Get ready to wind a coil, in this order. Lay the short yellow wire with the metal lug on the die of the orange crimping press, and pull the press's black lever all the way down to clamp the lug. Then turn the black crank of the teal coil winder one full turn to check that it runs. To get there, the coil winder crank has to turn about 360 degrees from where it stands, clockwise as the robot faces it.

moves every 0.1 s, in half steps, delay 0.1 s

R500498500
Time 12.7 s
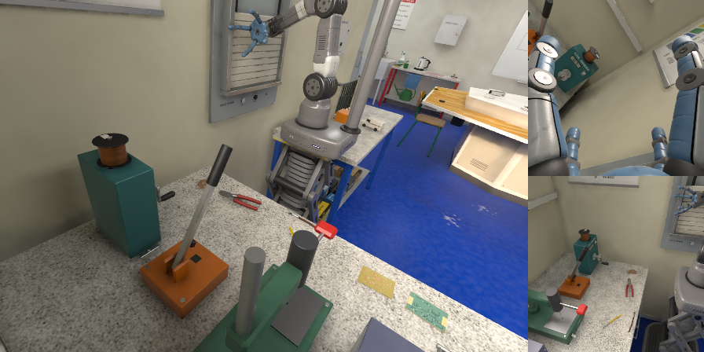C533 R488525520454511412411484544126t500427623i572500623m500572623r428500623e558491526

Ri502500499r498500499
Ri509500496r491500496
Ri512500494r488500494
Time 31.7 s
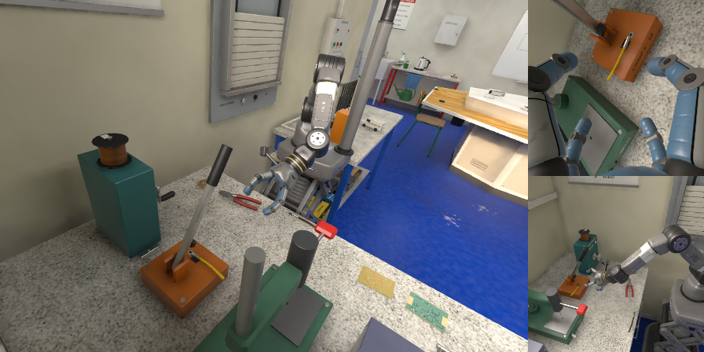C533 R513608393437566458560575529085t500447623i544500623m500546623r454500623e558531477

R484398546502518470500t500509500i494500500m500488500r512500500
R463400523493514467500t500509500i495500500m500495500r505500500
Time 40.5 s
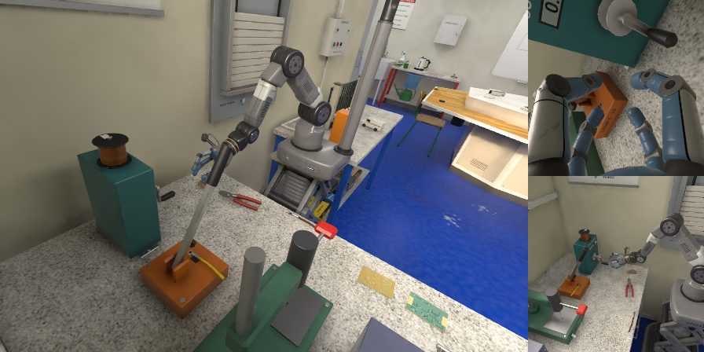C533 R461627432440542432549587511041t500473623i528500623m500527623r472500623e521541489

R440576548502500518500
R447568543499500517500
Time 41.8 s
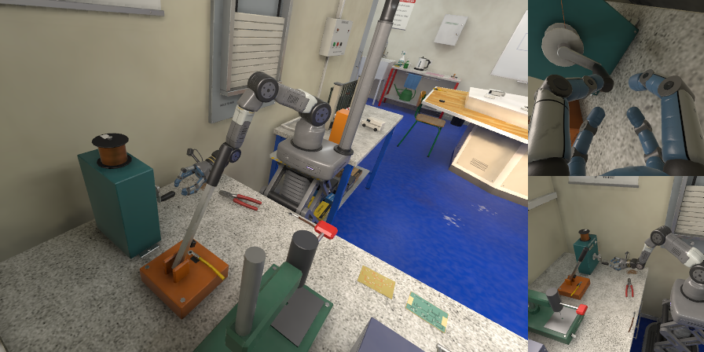C533 R446644437435534432534593514035t500476622i524500622m500524622r475500622e507561489

R473500458501500502500t500501500i499500500m500500501r500500501
R480498471501500502500t500507498i490500497m500491497r509500497
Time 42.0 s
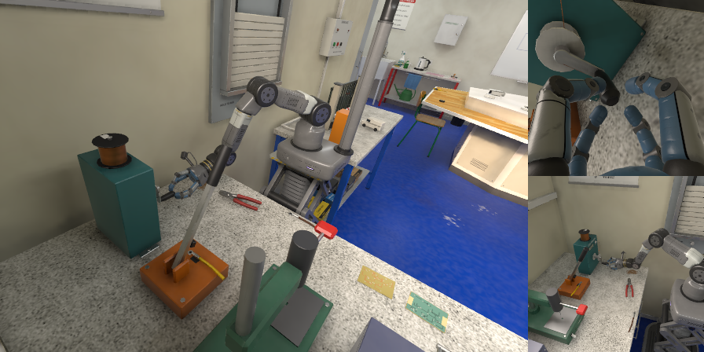C533 R441645430435534432533593516026t500479621i519500621m500519621r480500621e507566486

R489498485t500496502i505500503m500505503r495500503
hold
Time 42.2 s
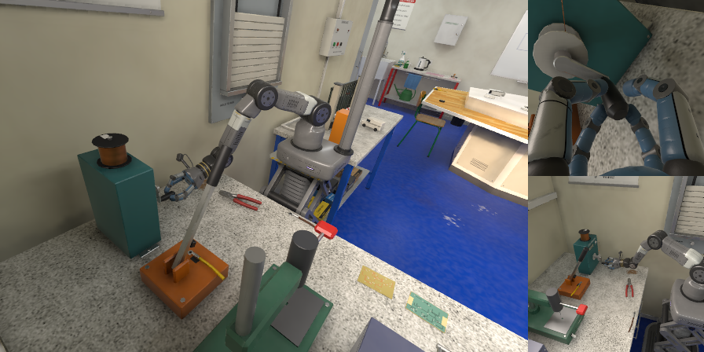C533 R439645427435534432532593516022t500482621i516500620m500517620r482500621e507567485

Rt500495502r493500503
Rt500504501i496500501m500497501r503500501
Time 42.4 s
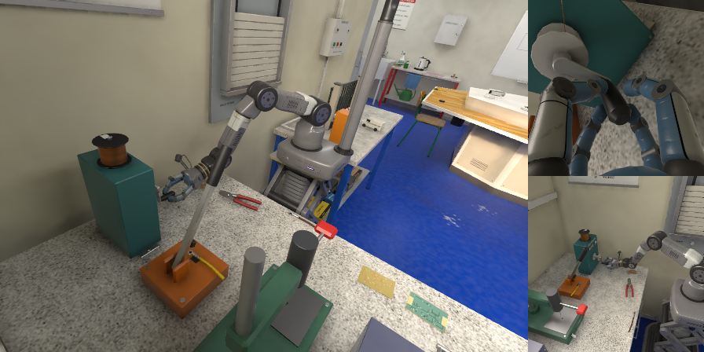C533 R439645427435534432532593516031t500477623i521500623m500522623r477500623e507567485

Rt500505500m500495500r505500500
Rt500505500m500494500r506500500
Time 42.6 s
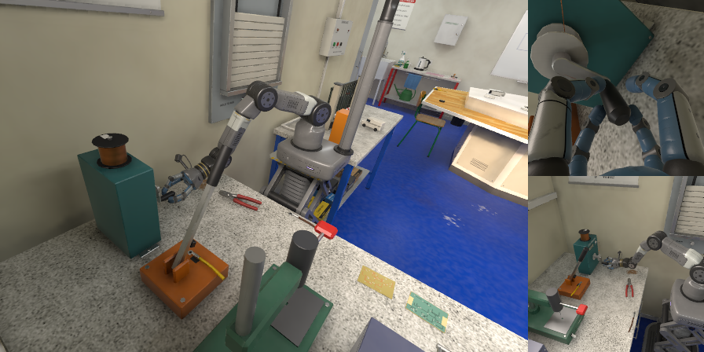C533 R439645427435534432532593516029t500479623i520500624m500521624r478500624e507567485

Rt500506500i493500500m500494500r506500500
Ri494500500m500494500r502500500
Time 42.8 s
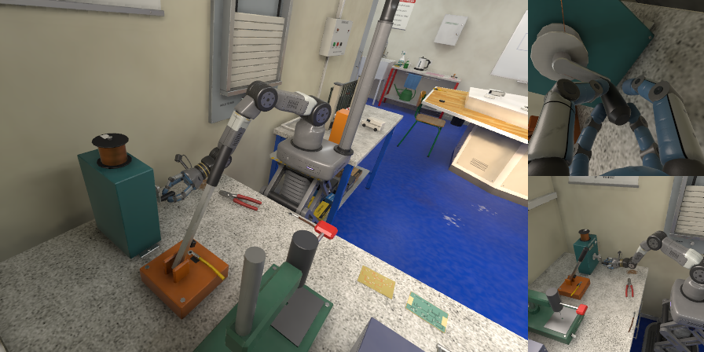C533 R439645427435534432532593516022t500482623i517500624m500518624r480500624e507567485

Rt500501500i493500500m500494500r501500499
Ri493500499m500498499
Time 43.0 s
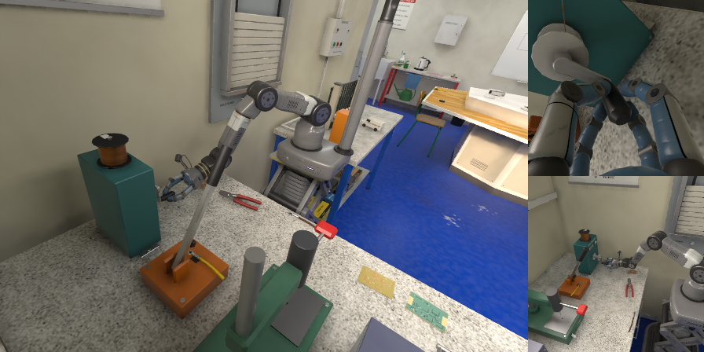C533 R439645427435534432532593516018t500484624i513500624m500516624r481500624e507567485

Rt500505498i494500497m500494497r508500497
Rt500513494i486500491m500485491r518500492
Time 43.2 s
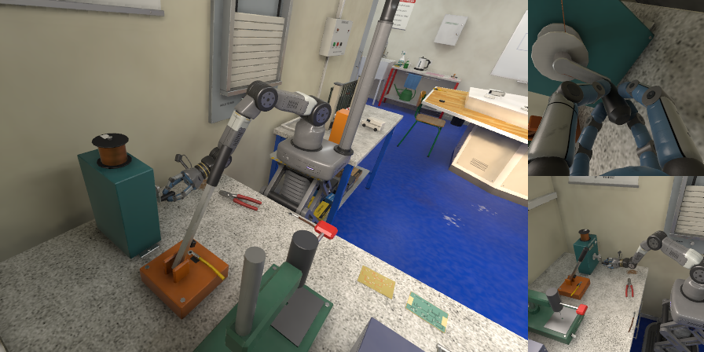C533 R439645427435534432532593516017t500484624i511500624m500515624r481500624e507567485

Rt500515492i483500488m500481489r522500489
Rt500514493i483500489
Rt500514493i482500489m500480489r522500489
Rt500516492i480500487m500478487r524500487
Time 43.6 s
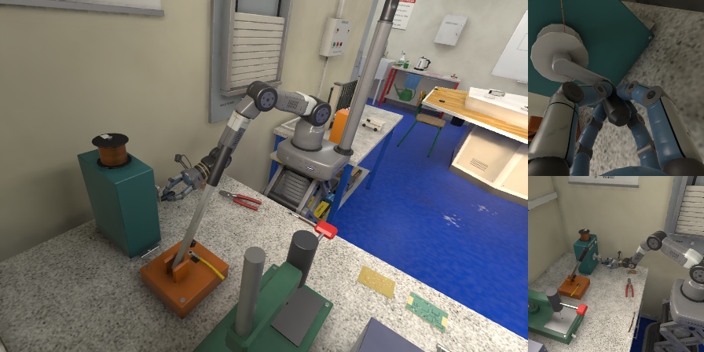C533 R439645427435534432532593516014t500485623i510500623m500513623r482500623e507567485

Rt500517490i478500485m499476485r526500485
Rt500518490i477500485r527500485
R503498501499502498500m499476485
R509496497490506489500t500517490m499476485r526500485
R516496490477512476500
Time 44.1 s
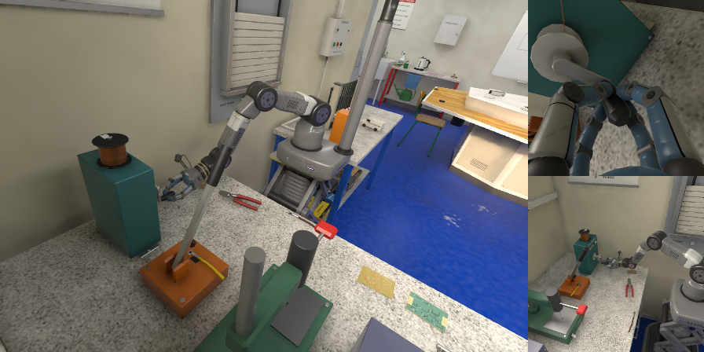C533 R439645427435534432534593514014t500486623i510500623m500513623r482500623e507567485

R525492485464518462500
R532486481454524450500
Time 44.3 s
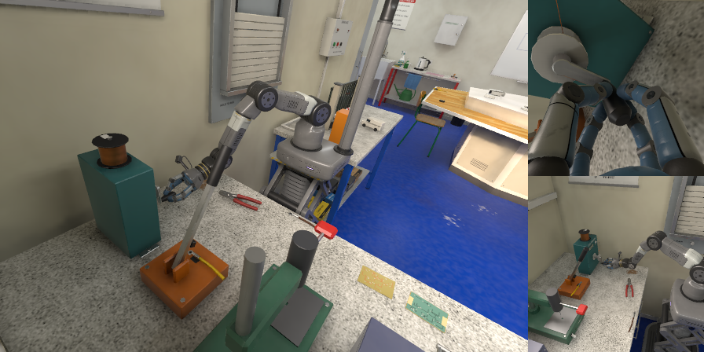C533 R441645426435534432544590503014t500486623i511500623m500513623r482500623e508566484

R535476478447528444500
R533468478442532440500i476500483m499477485
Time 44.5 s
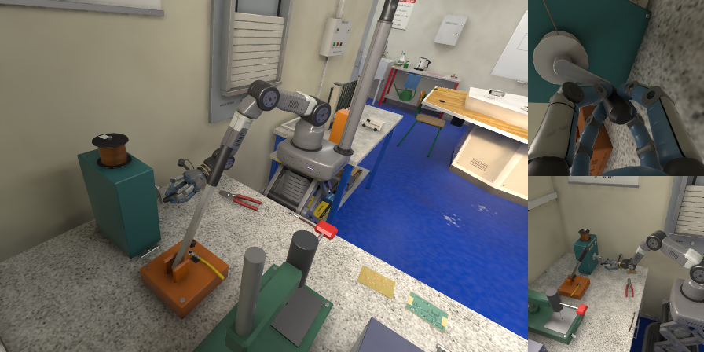C533 R443645424436534432556582488014t500485623i511500624m500513623r483500623e509565483

R528460482439532438500
R521452489438532436500t500519489i475500482m499478486r525500487
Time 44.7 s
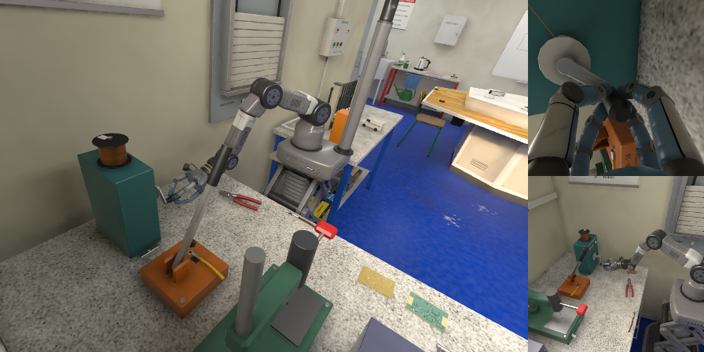C533 R447641421436534431572556460014t500485624i512500624m500512622r483500623e512561481

R513450494440532436500
R506450500443534437500i474499482m499479488r524499487
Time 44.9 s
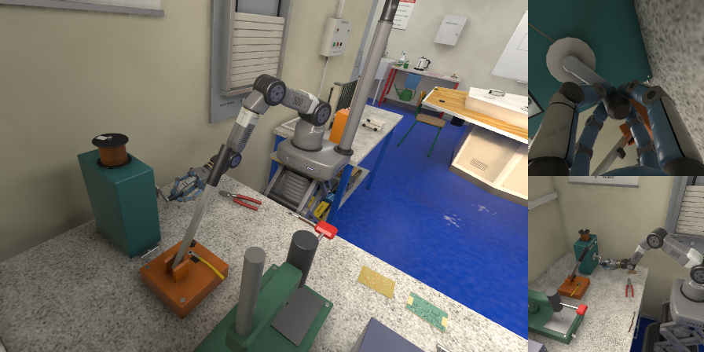C533 R450637419436534431577527442014t500485624i512500624m500512622r483500623e514557481

R497448505441534438500i474499481m499480489r524499487
R491450510440534436500i474499481m499481490r524499487
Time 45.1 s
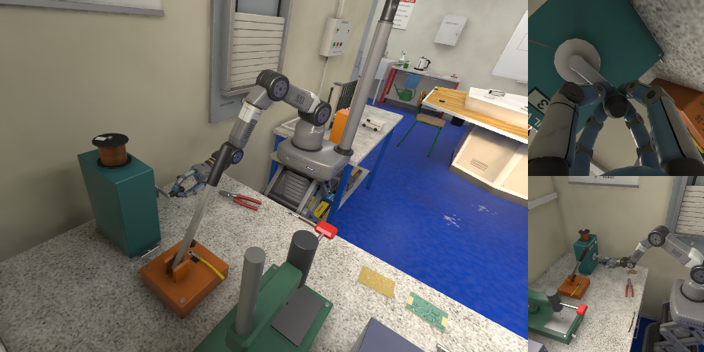C533 R450632419436534431572496431013t500484624i512500624m500511621r484500623e516553482

R482454517440532436500i474499482m499482491r523499487
R475458521441532438500i474499482m499483492r523498487
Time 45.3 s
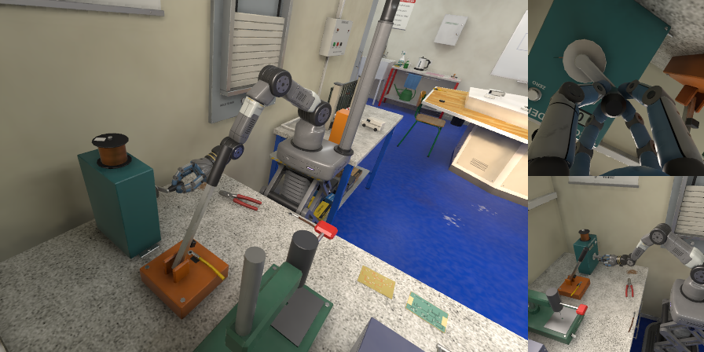C533 R449627419436534431559464428013t500483625i512500624m500510620r484500623e517550484

R471464527443534437500i475498482m499484492r522498487
R465470529442534435500t500521487i475498482r522498487
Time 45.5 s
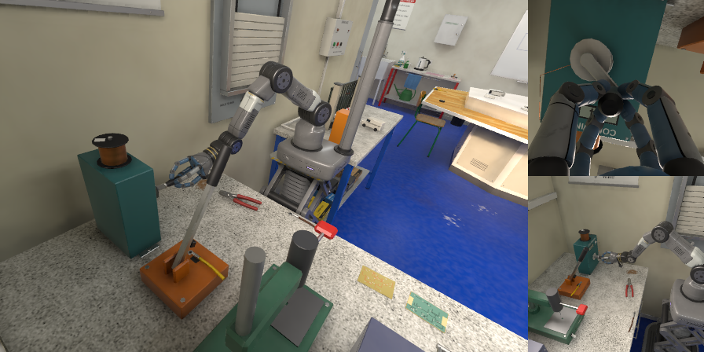C533 R448624420436534431545443431014t500483625i511500623m500510621r484500623e517549485

R462480532443534437500i476498483r522498488
R459488535443534437500i476497484m500484492r522497487
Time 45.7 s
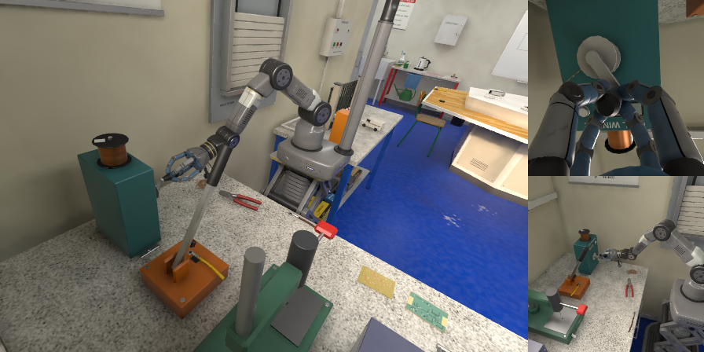C533 R444620423436534431515417446014t500483625i511500622m500511621r484500623e516548488

R459498535442534435500i477497485r523497487
R461506534442534435500t500522487i478497487r524497486
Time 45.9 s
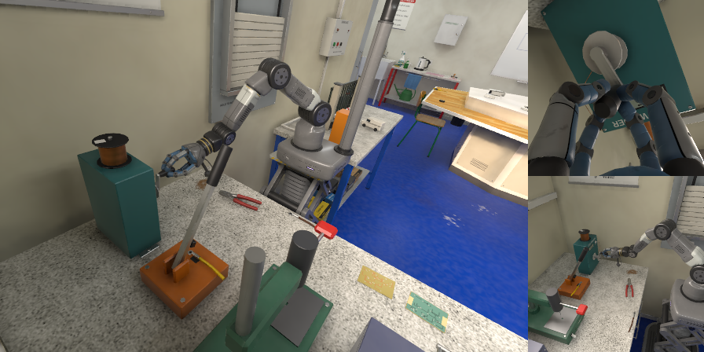C533 R439619426436534431489407465014t500483625i510500621m500511621r483500624e514548490

R463514534443534437500i479497487r525497485
R464522531443534437500i480496488m499484492r526496484
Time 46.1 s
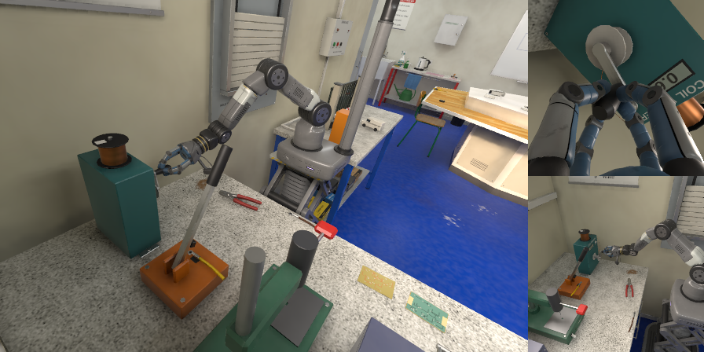C533 R436620428436534431464408489014t500483624i509500621m500511622r482500624e512550491

R469530527441534438500t500521487i481496488m499484491r527496483
R475536525441534438500i481496489m499484491r528496482
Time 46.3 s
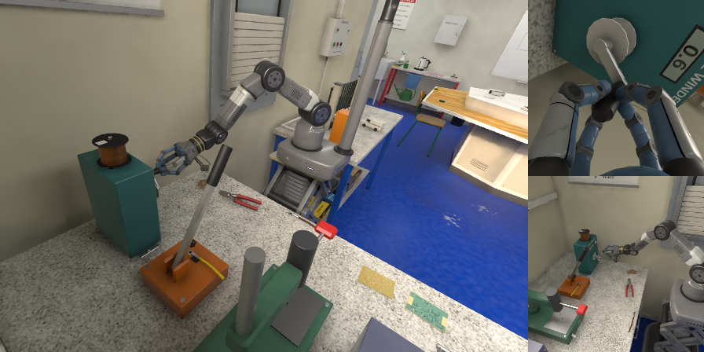C533 R432623431436534431443419513013t500484624i508500621m500510622r481500625e509553492

R481540519442532435500i482496489m499484491r528496482
R486544515442532435500i482496490m499484491r528496482
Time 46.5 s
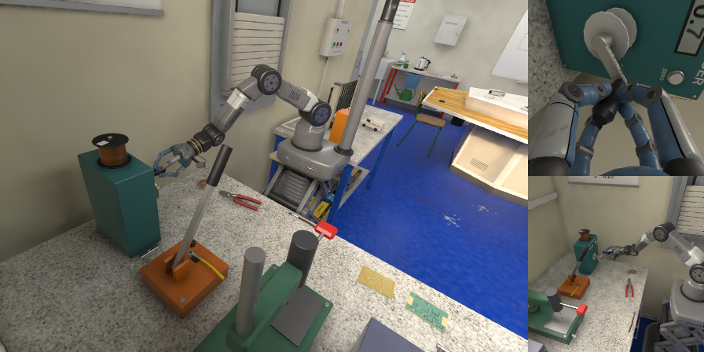C533 R430627432436533431429439536012t500485623i508500621m500511622r481500625e507557493

R495546510442534435500i482496489m498484490r529496481
R501548504442534435500i482496489m498483490r529496481
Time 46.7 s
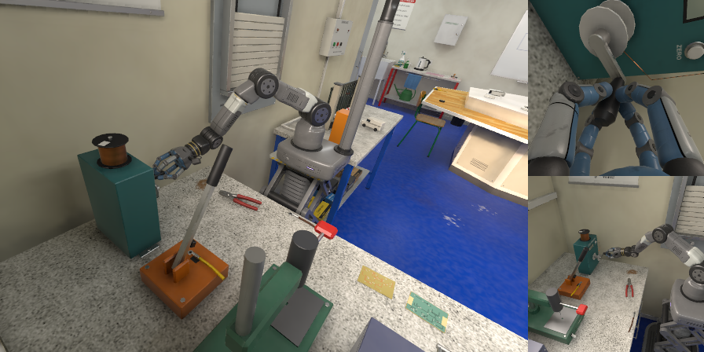C533 R429631433436533430423467555012t500486623i509500621m500511623r481500625e506561492

R508546499442534435500i482496489m498482489r529496481
R517544494442534435500i482496489m498482489r529496481
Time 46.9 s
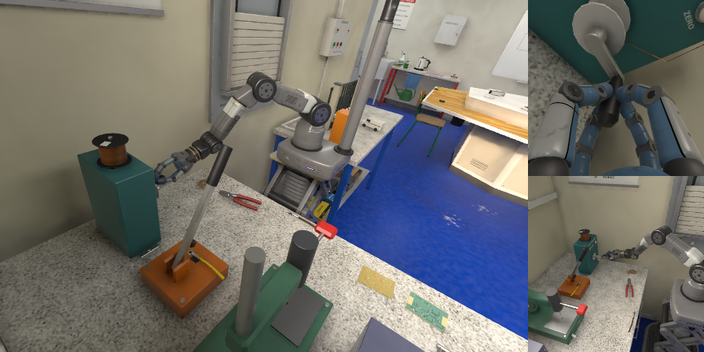C533 R430635433436533430425491565012t500486622i509500621m500512623r481500625e505562492

R523540488442532435500i482496490m498481489r529496481
R528534484443532437500i482496490m498480488r529496481
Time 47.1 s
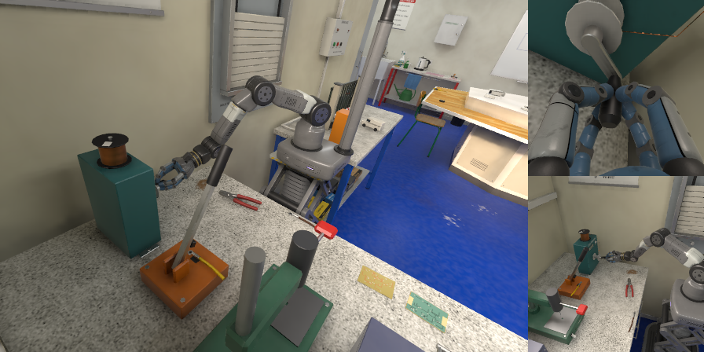C533 R431639432436533431435523572012t500487621i509500621m500513624r481500625e505565491

R532526481446530440500t499516491i482496490m497479487r529496481
R532518481452528445500t499516491i481496489m497478486r529496481
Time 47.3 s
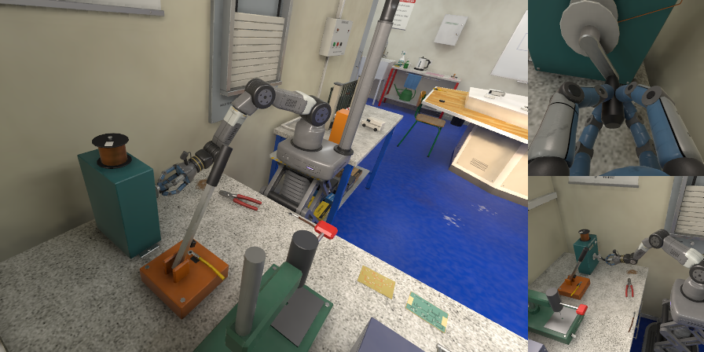C533 R434643430436533431456558568012t500488621i509500622m500514624r482500625e506567488

R528510484461522454500t499515492i481496488m497477485r529496481
R523506488472516467500t499515492i481496488m497477485r528497482
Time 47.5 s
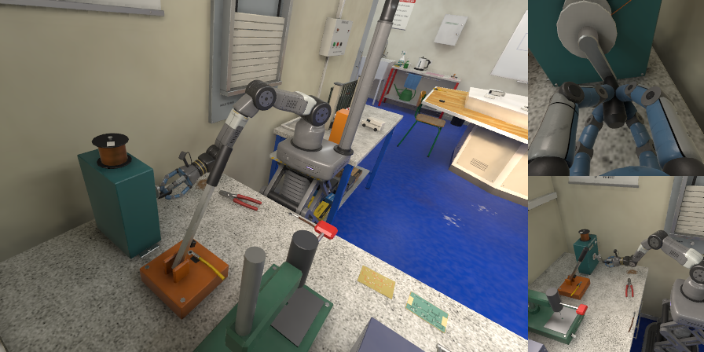C533 R437644428436533431476576560012t500488621i509500623m500514625r482500624e507567486

R515502493485510482500t499515492i481497487m497476484r528497482
R509502497t499515492i481497487m497476484r528497482
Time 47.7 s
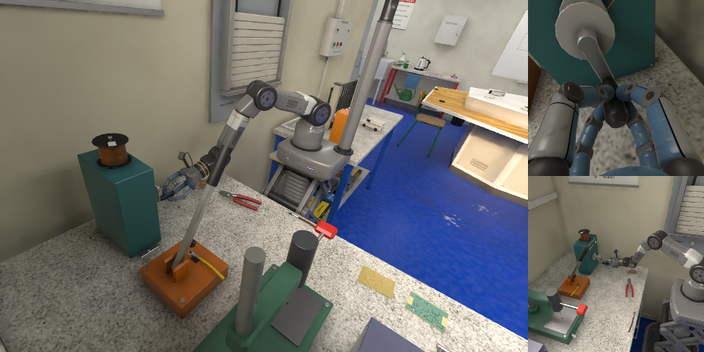C533 R439644427436533431487584553012t500488621i509500623m500514625r482500624e507567486

Rt499515492i481497487m497476484r528497482
Rt499514492i481497487m497476483r528497482
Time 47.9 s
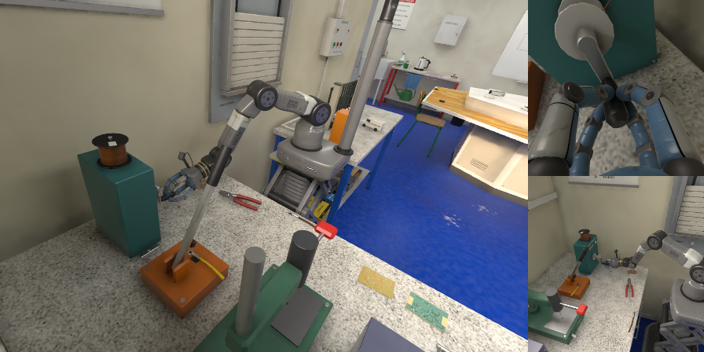C533 R439644427435533431488585552012t500488621i509500623m500514625r482500624e507567485

R504502499t499511495i485498491m498481489r522498488
Rt500504499i495499498m499493497r508499497
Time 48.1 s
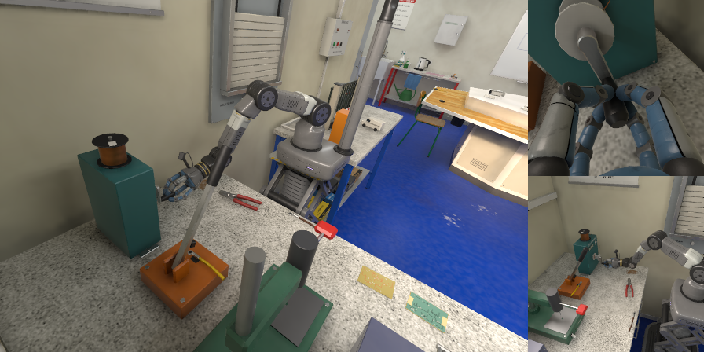C533 R439644427435533431488585552012t500488621i509500623m500514625r482500623e507567485

Rt500499500i501500500m500501500r499500500
Rt500497500i503500500m500503500r497500500
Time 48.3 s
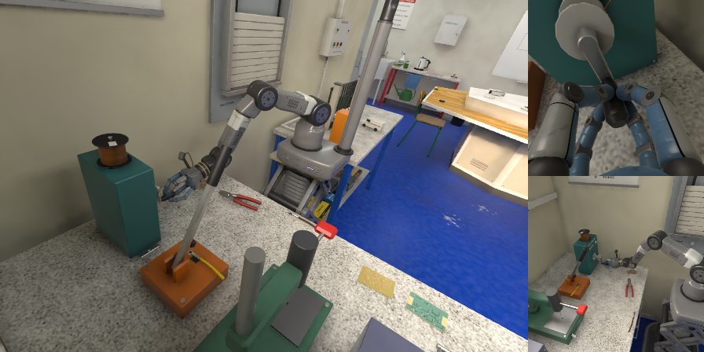C533 R439644427435533431488585552014t500488621i510500623m500515625r481500624e507567485

R504504499t500495500i505500499m500505499r496500500
Rt500490501i513500499m500510498r494500499
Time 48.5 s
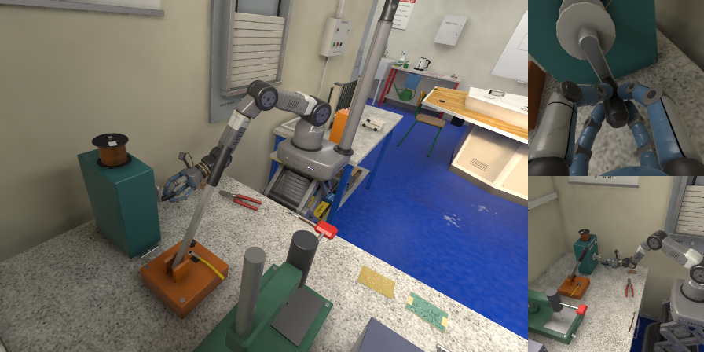C533 R440645426435534432488584553019t500485621i513500623m500517625r479500624e508567485

Rt500489501i514500499m500507498r498500499
Rt500492501i509500500m500504499
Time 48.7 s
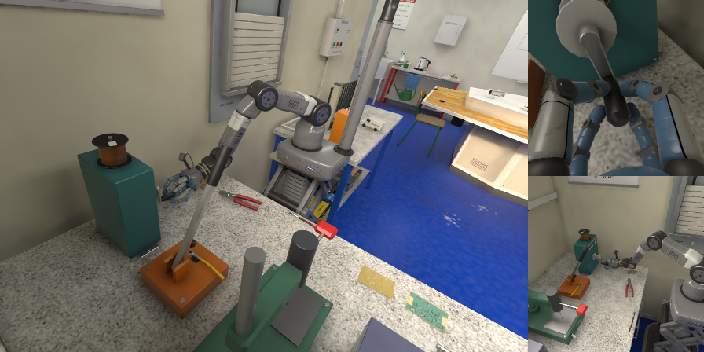C533 R440645426435534432488584553031t500478622i521500622m500523623r476500623e508567485

R502496506t500493501i508500501m500506500r496500500
R513496521t500488501i513500501m500513500r487500500
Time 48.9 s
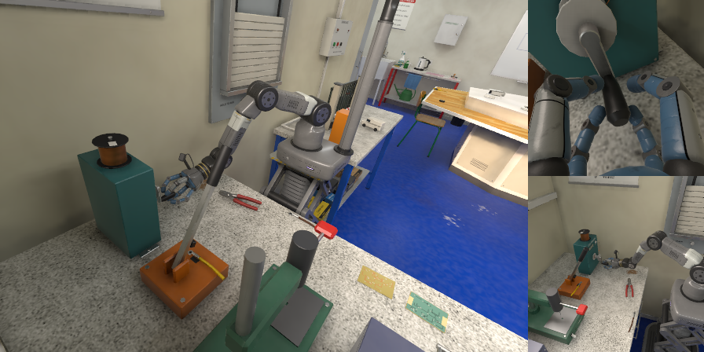C533 R440645426435534432488584553037t500473623i525500622m500524623r476500623e508567485

R526494540
R536484556
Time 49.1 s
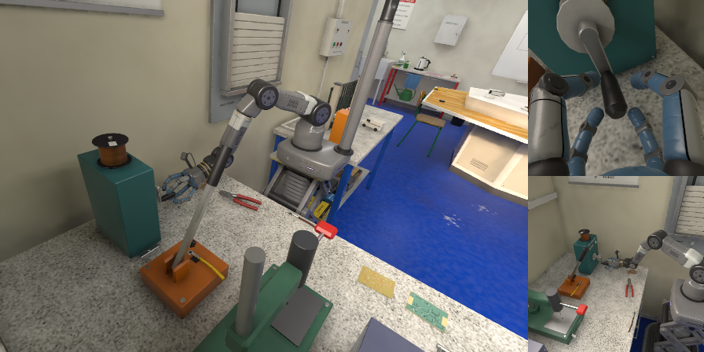C533 R442645429435534432488584553049t500467623i531500623m500531623r469500623e508566486

R539472565
R539450571
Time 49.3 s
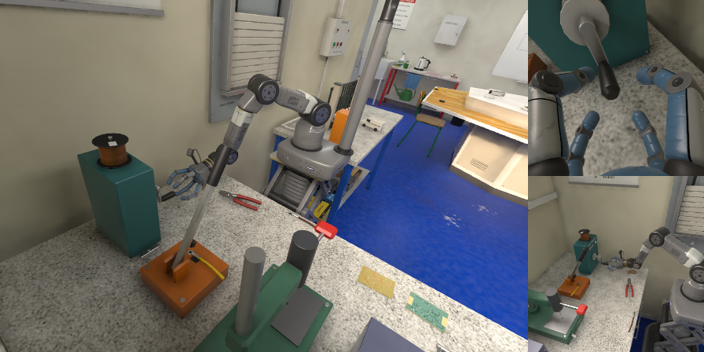C533 R446643435435534432488584553058t500463623i536500623m500536623r464500623e508562488

R535434573
R529432566
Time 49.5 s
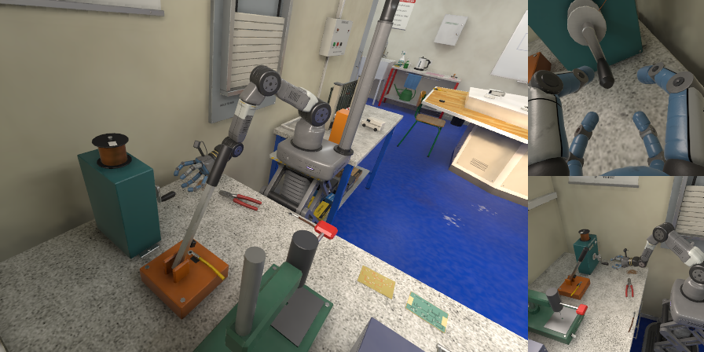C533 R450637443435534432488584553060t500463623i536500623m500536623r463500623e509555492

R522444554
R513466532
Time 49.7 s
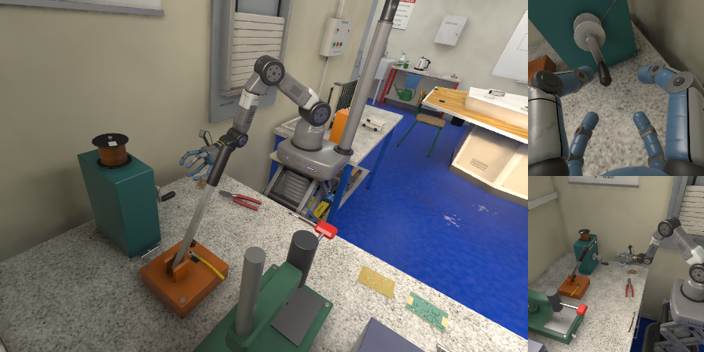C533 R452630450435534432488584553060t500463623i537500623m500536623r463500623e511547497

hold
R501496502
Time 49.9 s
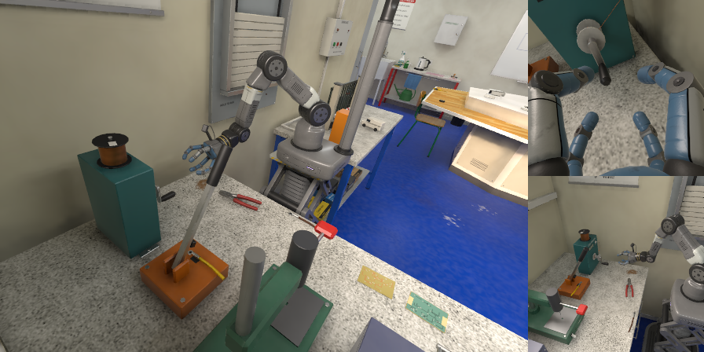C533 R453628452435534432488584553060t500463623i537500623m500536623r463500623e513544500

hold
hold
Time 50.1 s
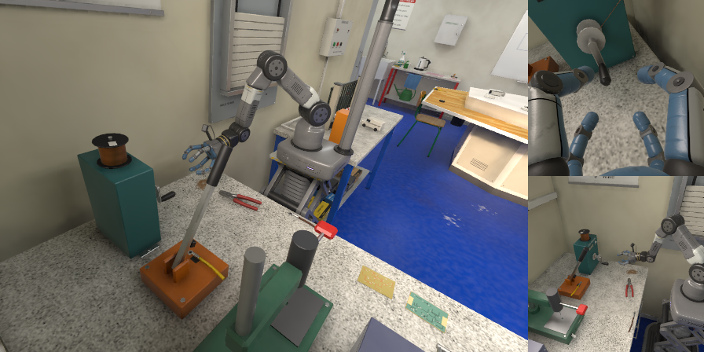C533 R453628452435534432488584553060t500463623i537500623m500536623r463500623e513543500

hold
hold
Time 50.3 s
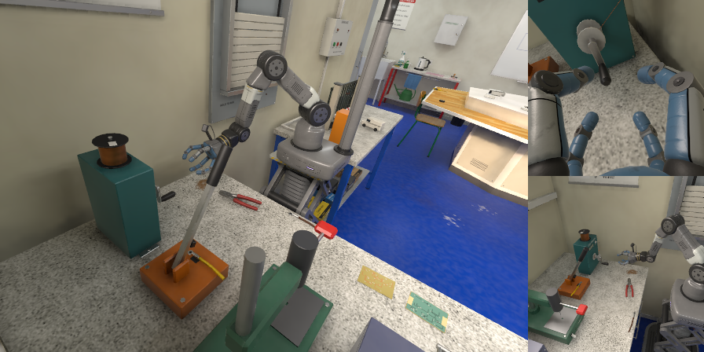C533 R453628452435534432488584553060t500463623i537500623m500536623r463500623e513543500

hold
hold
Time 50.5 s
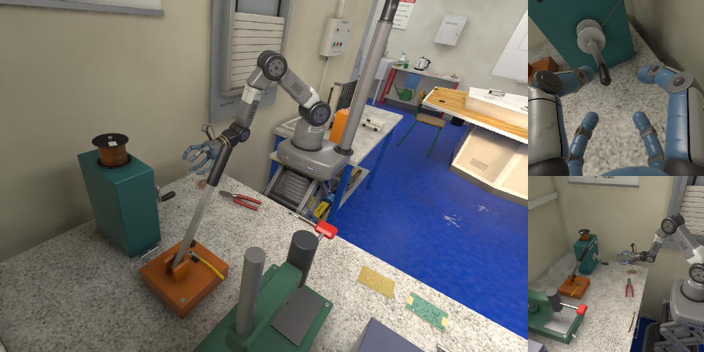C533 R453628452435534432488584553060t500463623i537500623m500536623r463500623e513543500

hold
hold
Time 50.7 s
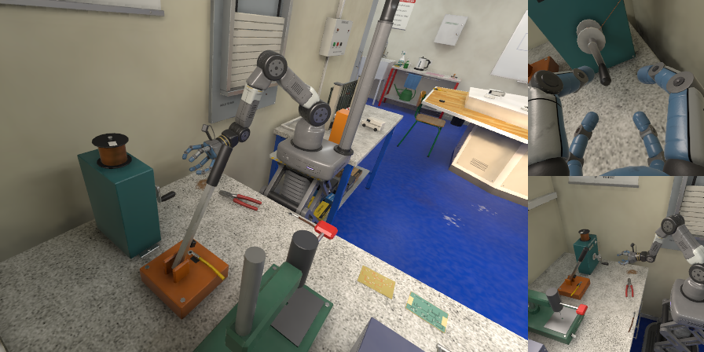C533 R453628452435534432488584553060t500463623i537500623m500536623r463500623e513543500

done
